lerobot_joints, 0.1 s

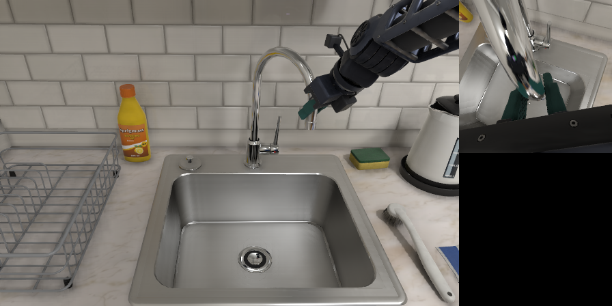R joints -80 18 -61 115 50 25 -47, 760 266 243, 52 33 -79, 54 -84 0, 23. Camera 57 452 584, 84 -1 -54, -1 -100 1
{"j1.pos": -80.4, "j2.pos": 17.7, "j3.pos": -60.9, "j4.pos": 114.7, "j5.pos": 50.2, "j6.pos": 25.3, "j7.pos": -46.8, "grip.pos": 21}

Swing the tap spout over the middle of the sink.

{"j1.pos": -87.9, "j2.pos": 20.0, "j3.pos": -64.8, "j4.pos": 114.2, "j5.pos": 47.4, "j6.pos": 24.3, "j7.pos": -38.0, "grip.pos": 20}
